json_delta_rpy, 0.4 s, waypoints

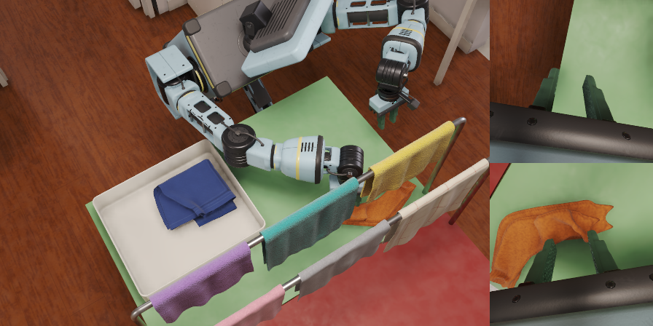R 666 7 850, 13 1 -99, -53 -84 -8, 43. L 528 249 910, 18 0 -98, 0 -100 0, 34. Base. Camera 1141 -568 2372, -43 22 -87, 52 85 -4

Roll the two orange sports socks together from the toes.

{"right": {"position": {"x": -10.2, "y": -9.7, "z": 11.9}, "rotation": {"roll": -0.6, "pitch": -0.4, "yaw": 4.7}, "grip": 0.42}, "left": {"position": {"x": 36.6, "y": -6.2, "z": -9.9}, "rotation": {"roll": -0.1, "pitch": -0.1, "yaw": 0.7}, "grip": 0.33}, "base": {"forward": 0.0, "left": 0.8, "turn_left": 0.0}}
